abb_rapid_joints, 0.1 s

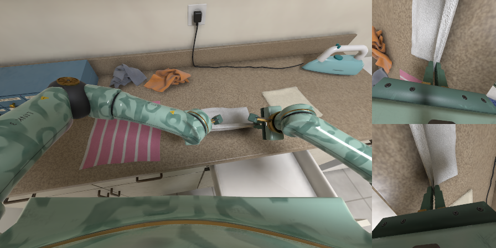R joints 17 57 -38 123 55 -84 -19, 419 -288 953, 49 4 -87, 87 5 49, 6. L joints 73 8 -105 105 71 -106 52, 401 -15 955, 48 3 -87, -87 -6 -49, 6. Torso joints 439. Base. Head 0 58. Camera 105 0 1462, 53 0 -85, 0 -100 0
T_ROB_R: MoveAbsJ [16.6,56.7,-37.7,123.1,55.1,-83.9,-18.6], vmax, fine, tool0;
T_ROB_R: g_MoveTo 6.2;
T_ROB_L: MoveAbsJ [73.1,8.4,-105.2,105.1,71.0,-105.5,52.4], vmax, fine, tool0;
T_ROB_L: g_MoveTo 6.1;
Set_torso [439.3];
Set_base [0.0,0.0,0.0];
Set_head [0.0,58.1];

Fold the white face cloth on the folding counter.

T_ROB_R: MoveAbsJ [12.4,57.9,-37.5,124.6,48.9,-79.5,-17.8], vmax, fine, tool0;
T_ROB_R: g_MoveTo 5.9;
T_ROB_L: MoveAbsJ [72.1,7.4,-108.3,106.1,67.6,-106.8,56.9], vmax, fine, tool0;
T_ROB_L: g_MoveTo 5.6;
Set_torso [438.4];
Set_base [0.0,0.1,0.0];
